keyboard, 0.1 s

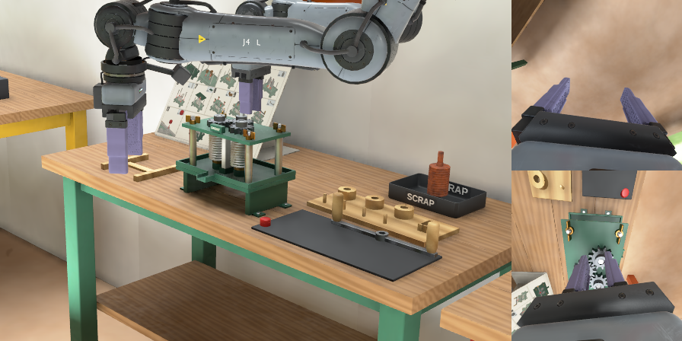R -3 436 1912, 0 100 0, -51 0 -86, 30. L -197 380 1296, 0 100 0, -9 0 -100, 94. Camera 673, 1 29 96, 100 -2 0

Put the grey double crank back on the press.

R> d21 f9 s16
